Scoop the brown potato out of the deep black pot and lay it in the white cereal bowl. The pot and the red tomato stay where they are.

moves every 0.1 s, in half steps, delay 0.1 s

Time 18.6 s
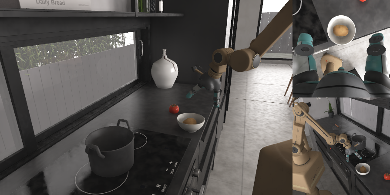C520 R565587497475590536593512535133t500420620i570540620m431540620e620471416

hold
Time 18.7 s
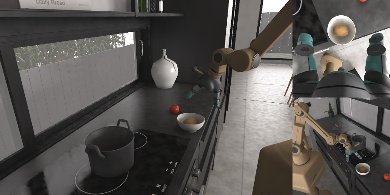C520 R565587497475590536593512535133t500420620i570540620m431540620e620471416

done
